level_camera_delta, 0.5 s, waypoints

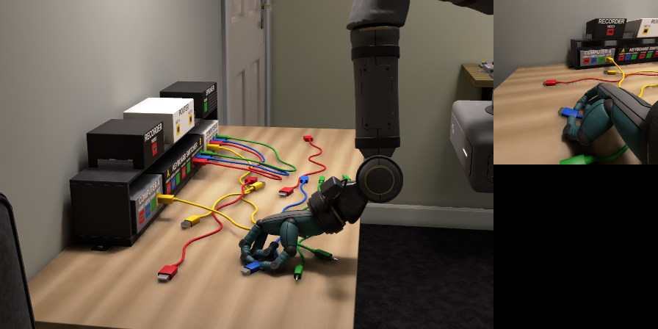R 7 406 878, -49 70 -52, -73 0 68, 5, tips 15 26 90, 15 50 91, 5 37 54. Base. Camera 1165, 0 28 96, 100 1 0

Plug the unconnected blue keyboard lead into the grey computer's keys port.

R492461470499498500495t500504498i501495498m500501498 B500500500
